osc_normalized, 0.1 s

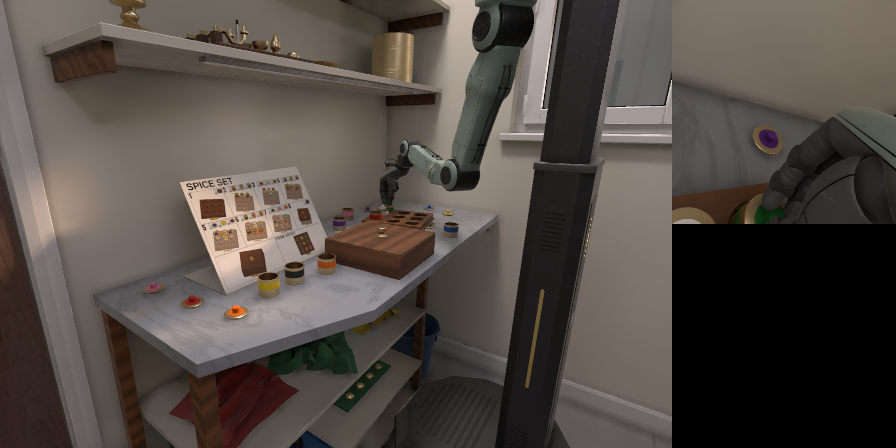R 574 -301 76, 0 2 -100, 87 -49 -1, 5, tips 20 42 150, 32 67 150, 8 65 150, -13 52 67. Base. Camera -236 1053 402, 61 -74 -27, -77 -63 0

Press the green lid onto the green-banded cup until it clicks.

[0.001, -0.003, 0.023, 0.000, 0.000, 0.000, 0.89, 0.000, 0.000, 0.000, 0.000, 0.007, 0.000, 0.000, 0.000, 0.000, 0.000, 0.000, 0.000, 0.000, 0.000, 0.000]
